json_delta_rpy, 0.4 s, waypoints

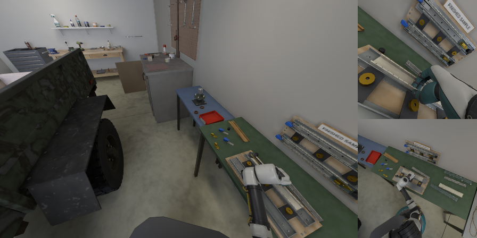R 447 -406 43, 7 -16 -99, 46 -87 17, 1, tips 15 39 124, 24 55 125, 6 56 125, -10 43 56, -22 42 51. Base. Camera 75 14 698, 75 16 -64, 20 -98 0

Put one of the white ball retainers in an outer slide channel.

{"arm": {"position": {"x": 0.0, "y": -0.2, "z": -0.3}, "grip": 0.15, "thumb": {"thumb_x": 0.5, "thumb_y": -7.3, "thumb_z": 0.4}, "index": {"index_x": -0.6, "index_y": 5.8, "index_z": -0.2}, "middle": {"middle_x": 0.0, "middle_y": 5.0, "middle_z": 0.0}, "ring": {"ring_x": 0.0, "ring_y": -1.7, "ring_z": 6.3}, "little": {"little_x": 0.5, "little_y": -1.6, "little_z": 4.8}}}
